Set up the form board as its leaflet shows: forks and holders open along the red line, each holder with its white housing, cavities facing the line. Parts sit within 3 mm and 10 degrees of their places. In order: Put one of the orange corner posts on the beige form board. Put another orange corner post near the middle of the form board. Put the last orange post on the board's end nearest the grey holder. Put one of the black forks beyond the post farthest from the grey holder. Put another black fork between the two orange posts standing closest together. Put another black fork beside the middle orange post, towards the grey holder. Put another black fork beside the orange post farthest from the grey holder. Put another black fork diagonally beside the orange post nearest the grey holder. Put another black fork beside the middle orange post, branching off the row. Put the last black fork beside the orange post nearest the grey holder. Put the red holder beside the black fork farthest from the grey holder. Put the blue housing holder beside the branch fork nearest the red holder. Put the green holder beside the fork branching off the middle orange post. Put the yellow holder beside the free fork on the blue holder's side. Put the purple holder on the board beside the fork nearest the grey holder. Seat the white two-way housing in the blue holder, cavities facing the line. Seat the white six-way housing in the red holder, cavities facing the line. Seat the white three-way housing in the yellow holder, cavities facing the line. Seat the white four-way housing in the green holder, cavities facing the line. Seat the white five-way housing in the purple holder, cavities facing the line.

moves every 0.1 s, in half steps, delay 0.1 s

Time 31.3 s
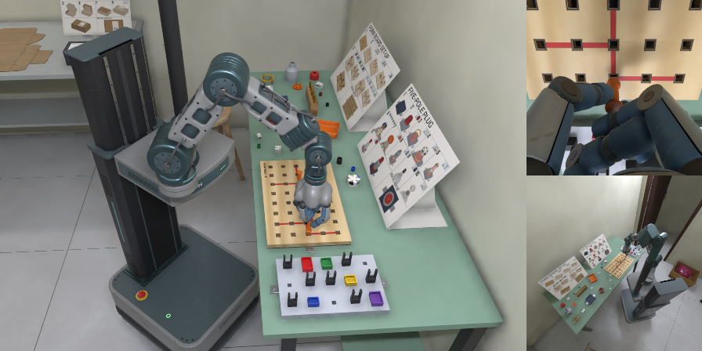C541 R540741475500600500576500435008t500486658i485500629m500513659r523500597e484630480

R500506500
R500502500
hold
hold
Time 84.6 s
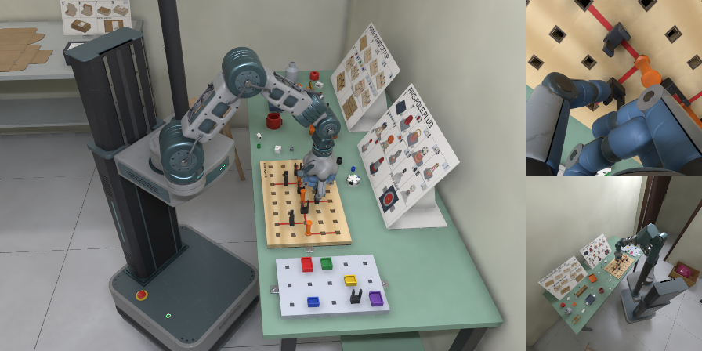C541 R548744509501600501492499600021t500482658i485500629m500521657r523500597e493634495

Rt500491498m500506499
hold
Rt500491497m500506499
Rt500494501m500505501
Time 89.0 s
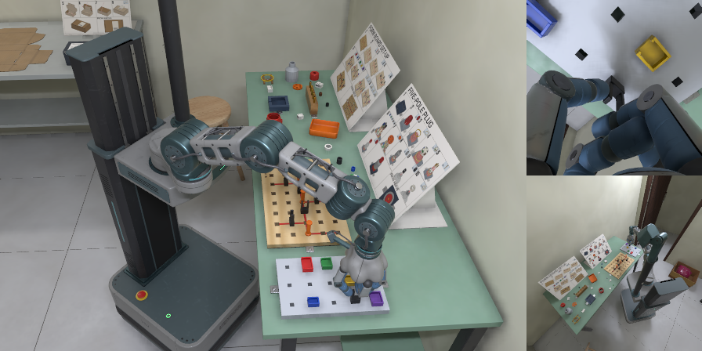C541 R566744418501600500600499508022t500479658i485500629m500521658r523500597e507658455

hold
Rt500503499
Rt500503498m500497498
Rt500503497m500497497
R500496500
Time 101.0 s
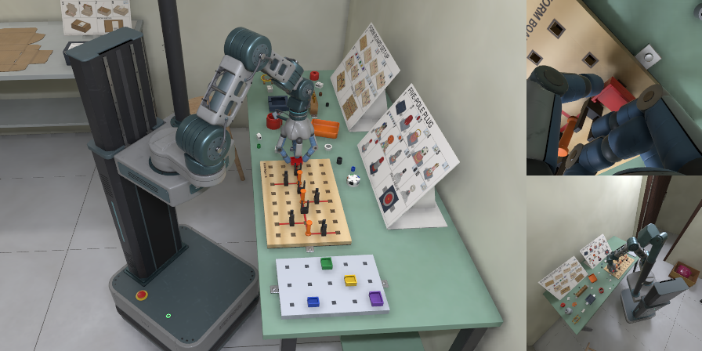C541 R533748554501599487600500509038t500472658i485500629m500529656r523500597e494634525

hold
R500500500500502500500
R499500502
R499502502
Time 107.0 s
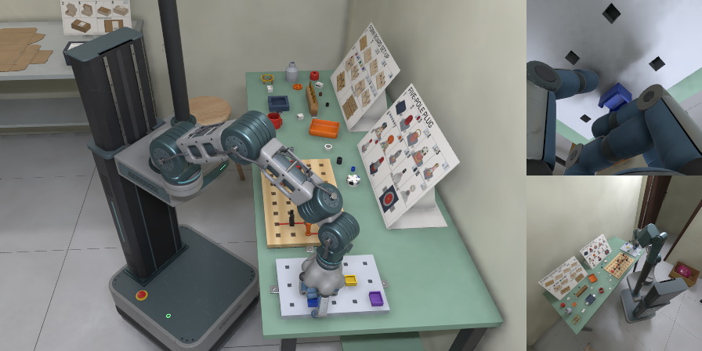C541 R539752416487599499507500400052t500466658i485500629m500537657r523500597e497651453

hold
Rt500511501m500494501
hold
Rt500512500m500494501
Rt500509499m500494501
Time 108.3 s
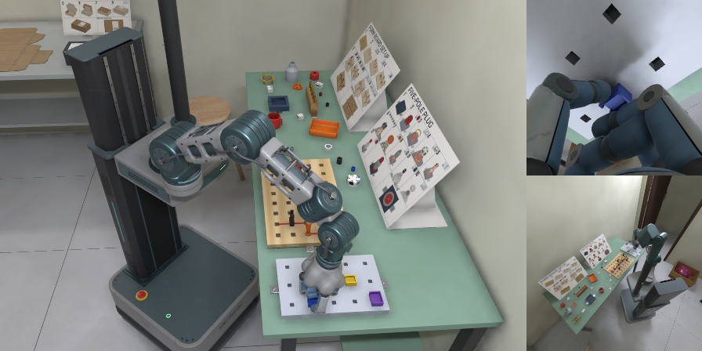C541 R539752416487599499508500400019t500482658i485500629m500520658r523500597e497650453

Rt500501499m500493497
R500488500m500493497
R499464502t500503498m500493497e488488504
R496444518500486500500t500504498m500494497
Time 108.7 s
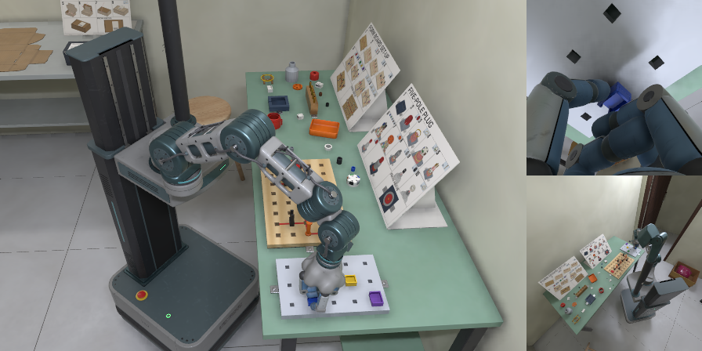C541 R539750416487599499508500400018t500481658i485500629m500517657r523500597e496650453

R490432543500460500500
R485436571500436500500
R477450596502418501500
R472470611501410503500
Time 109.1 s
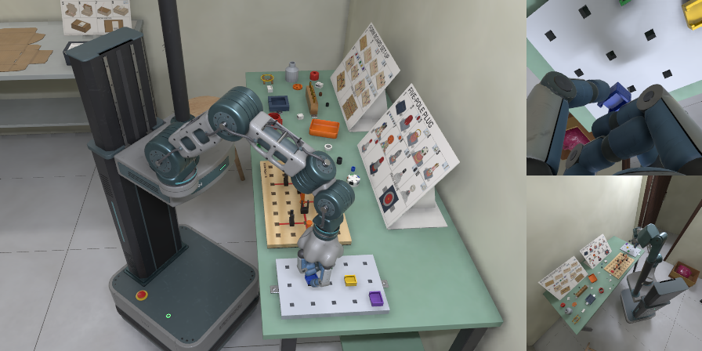C541 R536737427489599494540499409017t500481657i485500629m500517657r523500597e490640460

R469486618501408503500
R471496621502406501500
R471498619502406501500
R471498619501408503500
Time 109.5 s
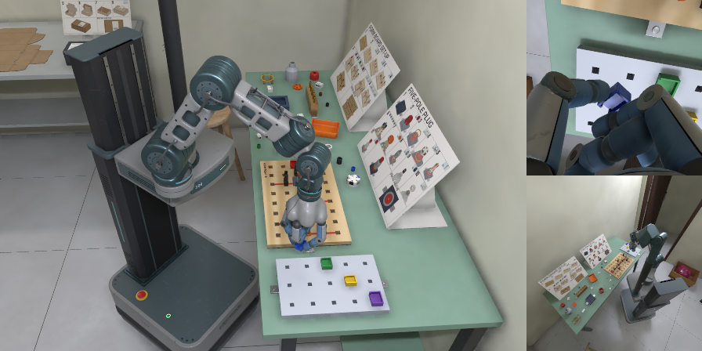C541 R530734451495599488589499455017t500481657i485500629m500517657r523500597e478629474

R471500619501408503500
R472500617502408501500
R470500616502408501500
R471500619502408501500
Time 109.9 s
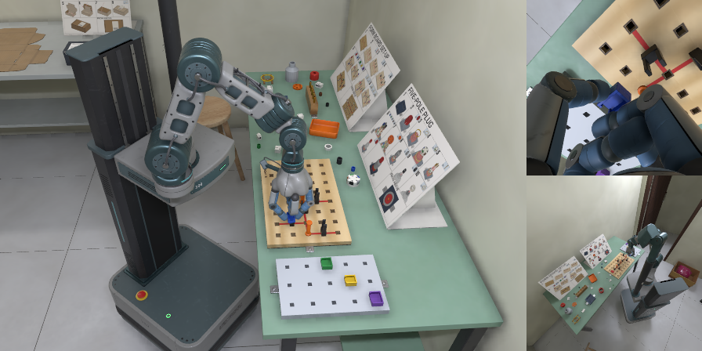C541 R525734477504599487597499522017t500481657i485500629m500517657r523500597e469623483

R471500619501408503500e470492526
R472500617499408502500e475496523
R471502615502408501500
R472510615502408501500
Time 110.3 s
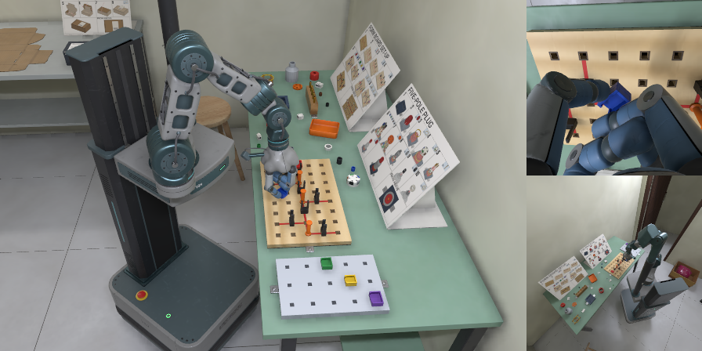C541 R518734502510599492561500579017t500481657i485500629m500517657r523500597e462621489

R475518614502410501500
R478530600502420501500
R481542578502438501500
R488548549500460500500
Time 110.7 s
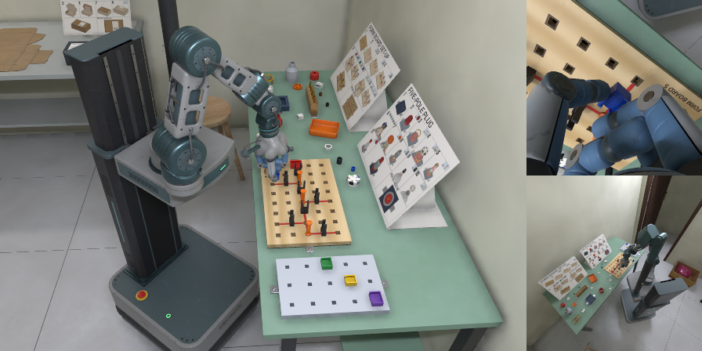C541 R514739525513599500503500600017t500481657i485500629m500517657r523500597e465621496

R494546523
R497534508
R500516500502500501500
hold
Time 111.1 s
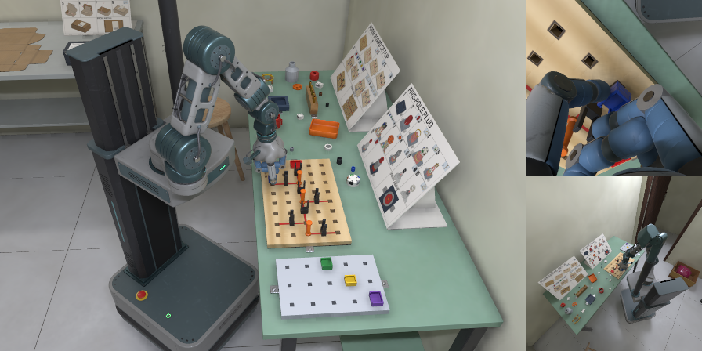C541 R512748530512599501491500600017t500481657i485500629m500517657r523500597e472623503

hold
hold
R499500502500502500500
R501500503
R501502503500502500500
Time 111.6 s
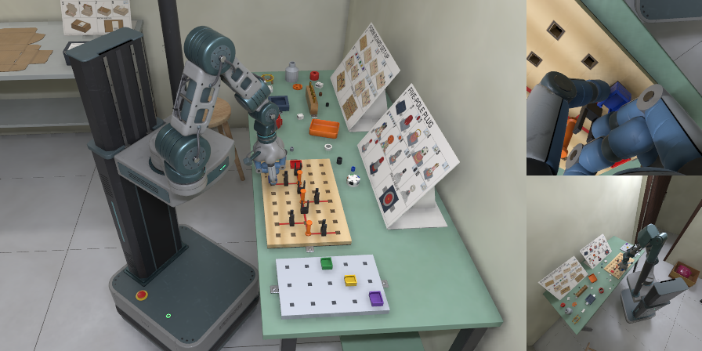C541 R512748530512599501491500600017t500481657i485500629m500517657r523500597e472624503

R500504500
R500508500
R500508500
R500506500
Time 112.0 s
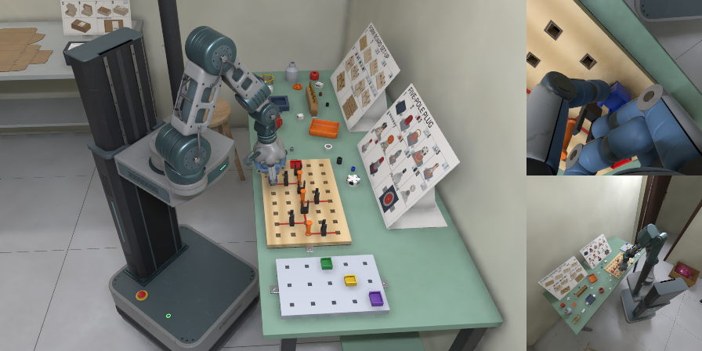C541 R512749530512599501492500600017t500481657i485500629m500517657r523500597e473624504

hold
hold
hold
R500504500
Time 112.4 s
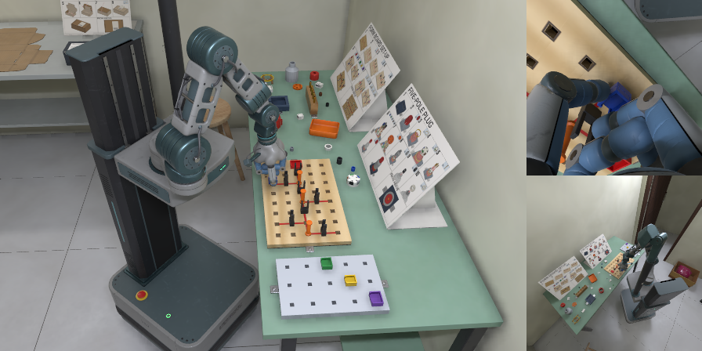C541 R512749530512599501492500600017t500481657i485500629m500517657r523500597e473624504

R499510502
R499514502
R500512500
R500506500
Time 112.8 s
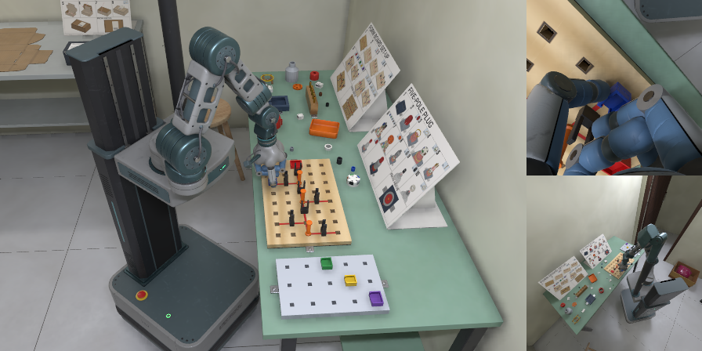C541 R512752530512599501492500600017t500481657i485500629m500517657r523500597e475625505

hold
hold
Rt500489499m500506500
Rt500491497
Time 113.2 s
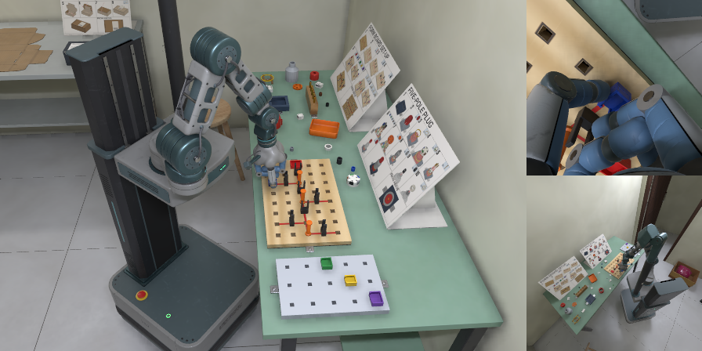C541 R512752530512599501492500600018t500481657i485500629m500517657r523500597e475625506

Rt500492497m500506499
Rt500494500m500506499
Rt500497502m500508500
Rm500507501
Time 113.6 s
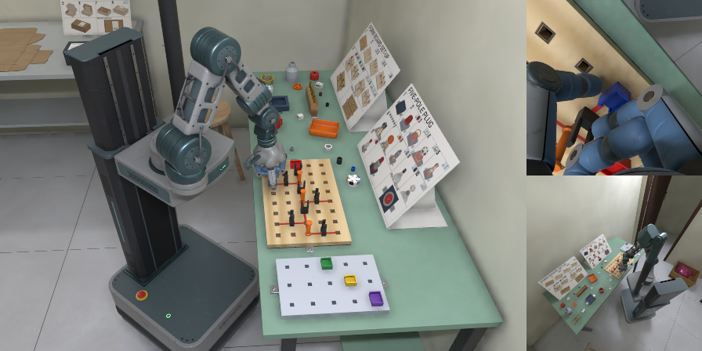C541 R512752530512599501492500600036t500470655i485500629m500524656r523500597e475625506

hold
Rt500500501
hold
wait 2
R501476496
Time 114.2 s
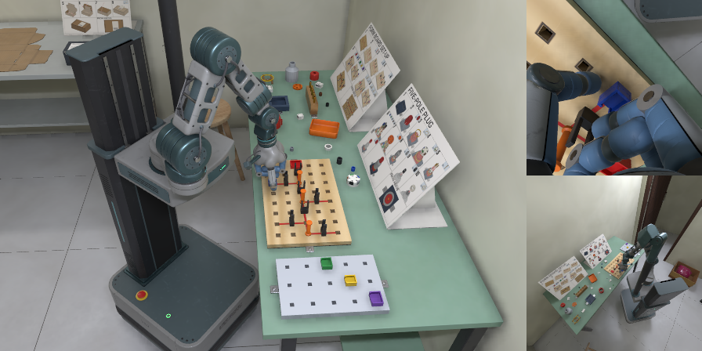C541 R512752530512599501492500600042t500469657i485500629m500530657r523500597e475625506

R504450489
R514436465499500504500
R528438440500500506500
R543452415499500508500
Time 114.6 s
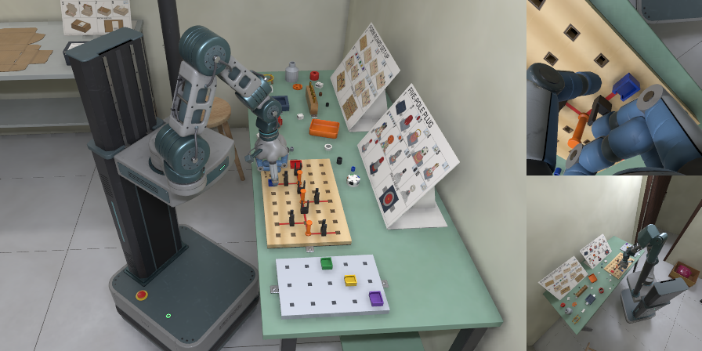C541 R514741525511599501492500600042t500469657i485500629m500530657r523500597e470622499

R547468396499500510500
R550484388499500510500
R552494387499502510500
R552498389497502508500
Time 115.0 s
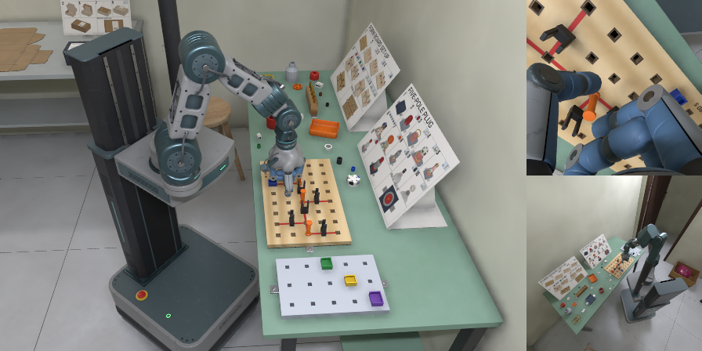C541 R524735504504600501492499600042t500469657i485500629m500530657r523500597e469622490

R552500389497500508500
R552500389497500508500e544528462
R553500389499500510500
R552504389499500508500
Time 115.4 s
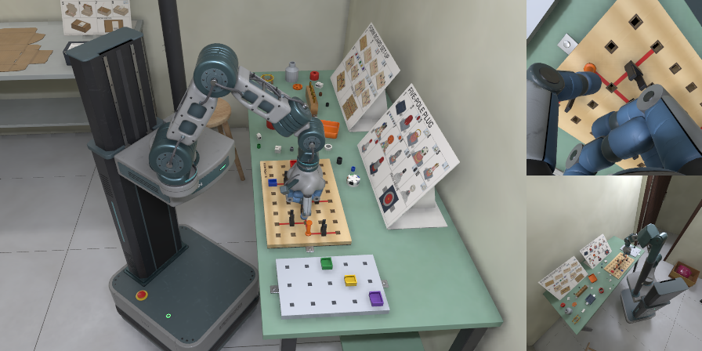C541 R535735480498600501492499600042t500469657i485500629m500530657r523500597e478626483

R553510391497500508500
R550520394497502508500
R545534401497502508500
R536550423498500506500
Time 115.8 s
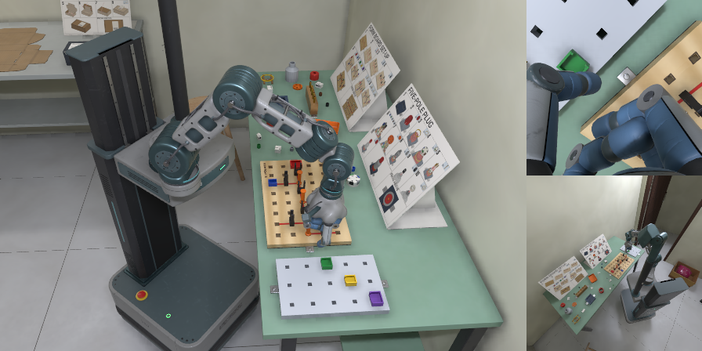C541 R546738456491600501493499600042t500469657i485500629m500530657r523500597e490634473

R525560449497500503500
R514556475
R507544492
R502524501
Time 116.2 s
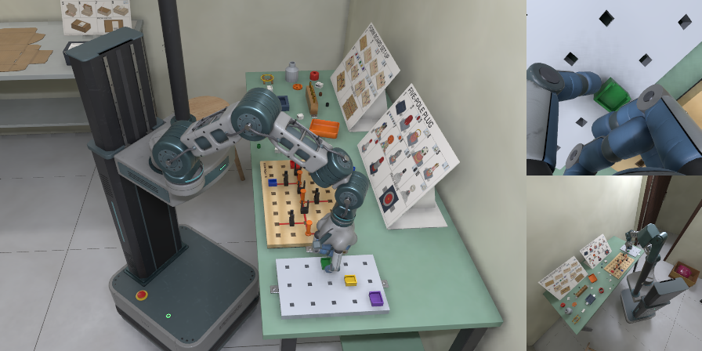C541 R550750446488599500493499600042t500469658i485500629m500530657r523500597e501645467

hold
hold
R500500500
hold
Rt500507500m500494500
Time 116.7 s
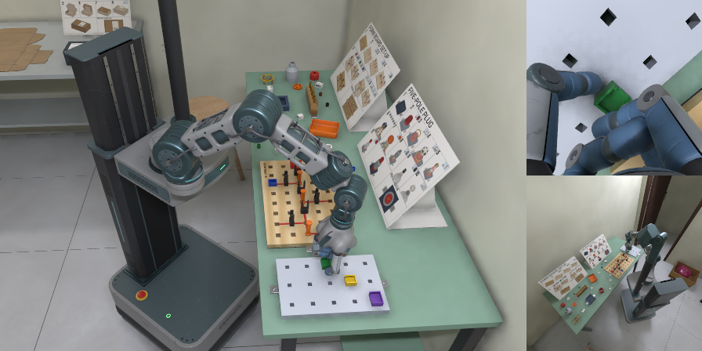C541 R550752447488599499493500600042t500469658i485500629m500530657r523500597e502646467

hold
hold
hold
hold
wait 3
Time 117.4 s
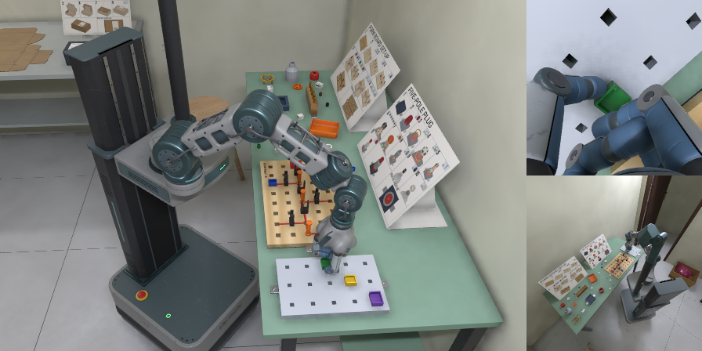C541 R550752447488599499493500600029t500476658i485500629m500524658r523500597e502646467

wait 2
Rt500502500m500497500
hold
Rt500503500m500496500
Rt500505499m500495499
Rt500506499m500494499
Rt500506498m500492498
Rt500506497m500491497
Rt500506496m500490495
hold
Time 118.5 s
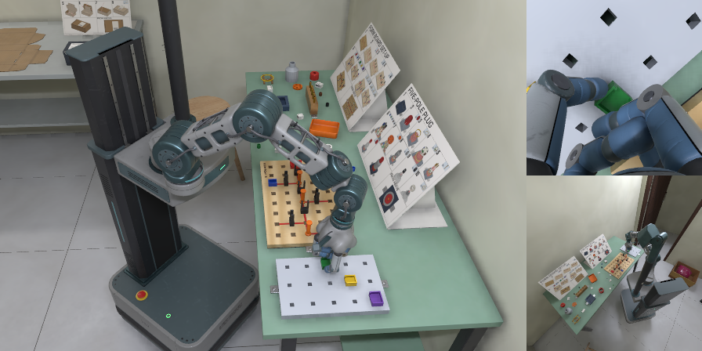C541 R550752447488599499493500600027t500478658i485500629m500524659r523500597e502646467

hold
hold
R500476500
R502452507
R503434528
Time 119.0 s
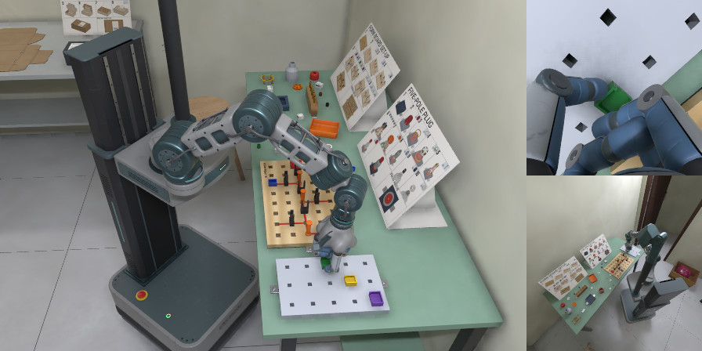C541 R550750446488599499493500600026t500478657i485500629m500523658r523500597e501645468

R507432555
R512444586
R515462608
R516478619e502488551
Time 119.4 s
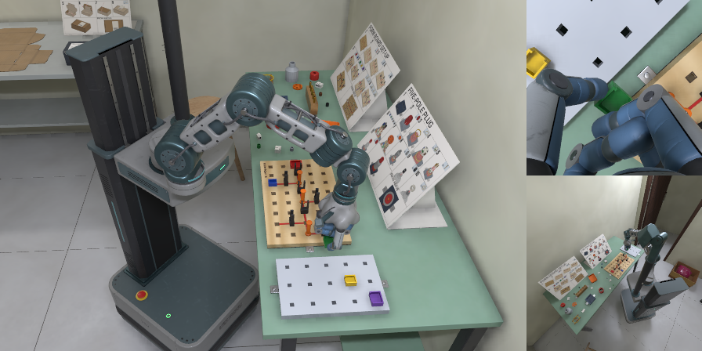C541 R552737457489599499493500600026t500478657i485500629m500523658r523500597e498638474

R515490621
R516498619
R517504619
R516514617
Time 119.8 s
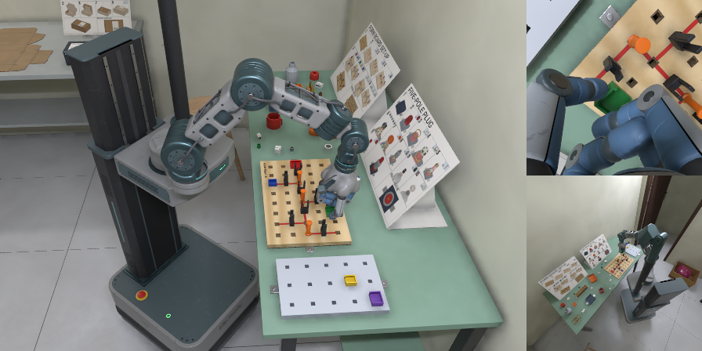C541 R555734483489599499493500600026t500478657i485500629m500523658r523500597e499635486

R514524612
R510538590
R510548566
R505548535
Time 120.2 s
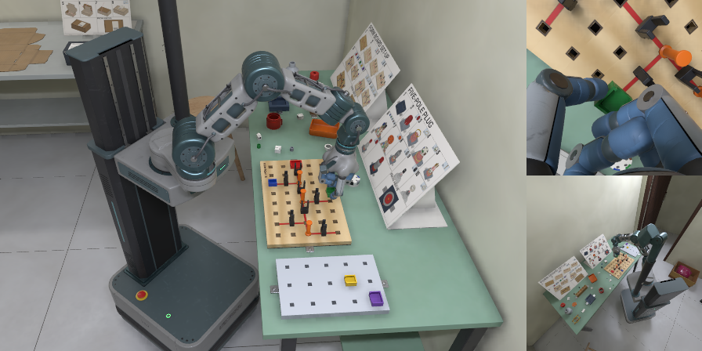C541 R558739506488599499493500600026t500478657i485500629m500523658r523500597e505637497

R502540513
R500524500
hold
hold
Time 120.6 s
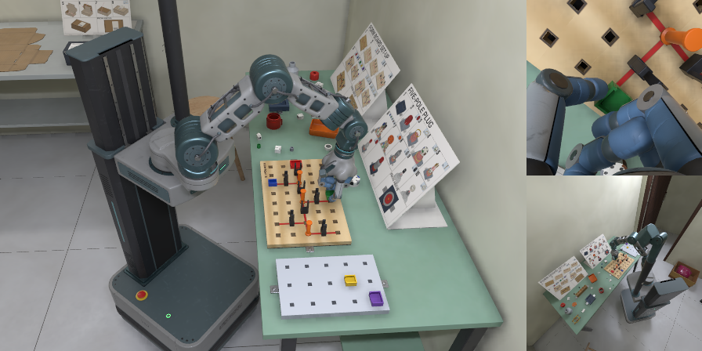C541 R559747511488599499493500600026t500478657i485500629m500523658r523500597e509641500

hold
hold
R499500502500502500500
R499502502
R499506502
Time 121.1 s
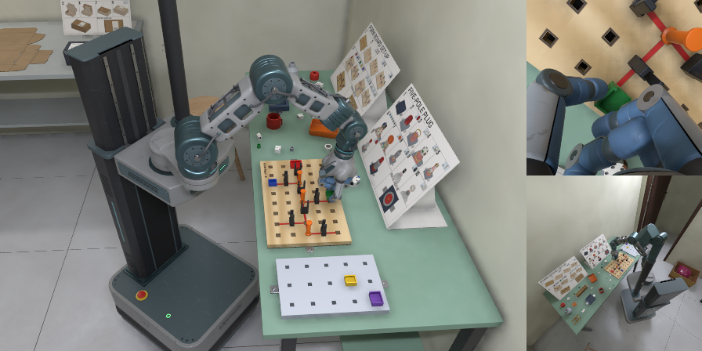C541 R559748511488599500494500600026t500478657i485500629m500523658r523500597e509641499

R500510500
R500510500
hold
hold
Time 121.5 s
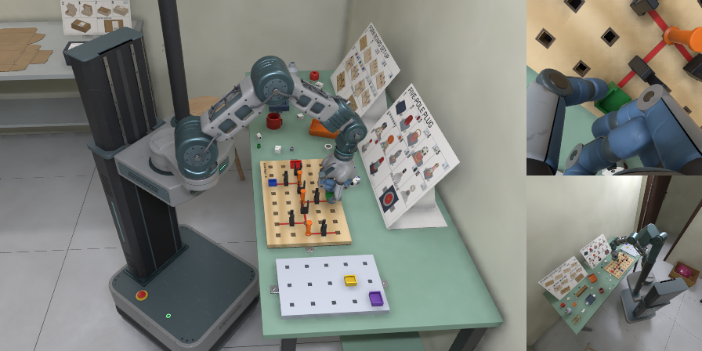C541 R559749511488599499494500600026t500478657i485500629m500523658r523500597e510641500

hold
R500506500
R501512498
R501514498
R500512500
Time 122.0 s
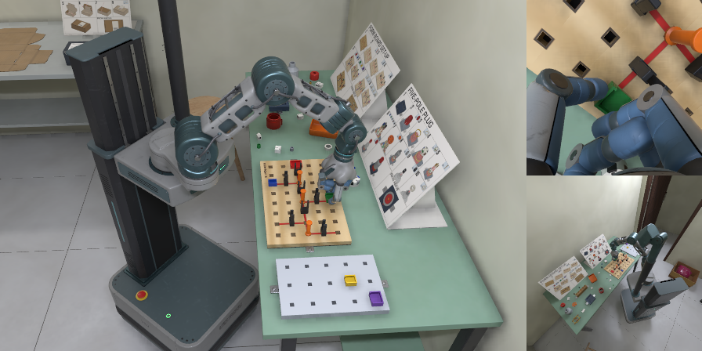C541 R559751511488599499494500600026t500478657i485500629m500523658r523500597e510642500

R500508500
hold
hold
Rt500489500m500507500
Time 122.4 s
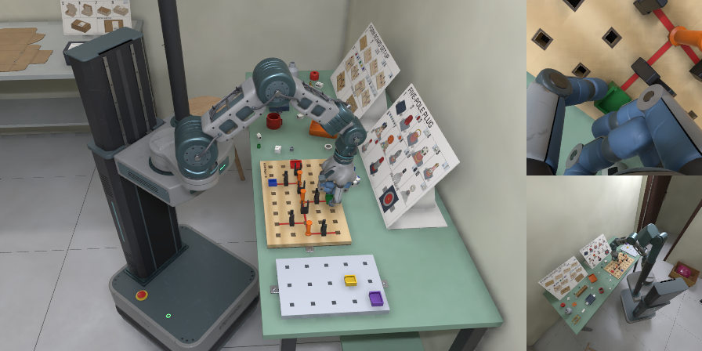C541 R559752511488599500494500600026t500478657i485500629m500523658r523500597e511643500

Rt500489499m500506499
Rt500490498m500506499
Rt500497500m500508500
Rt500502501m500505500
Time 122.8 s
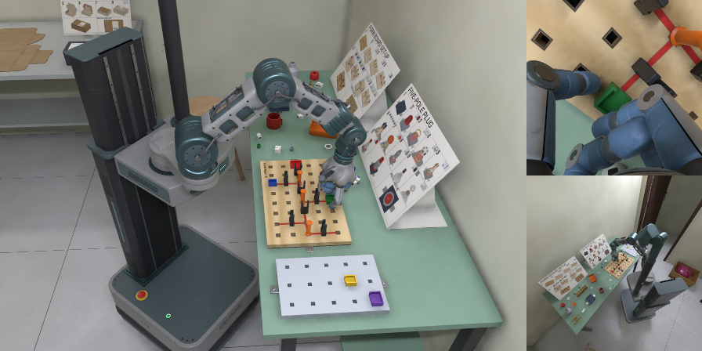C541 R559752511488599500494500600043t500467655i485500629m500528657r523500597e511643500

Rt500503502m500501501
hold
Rt500502501m500497501
Rm500496501
Rt500502500
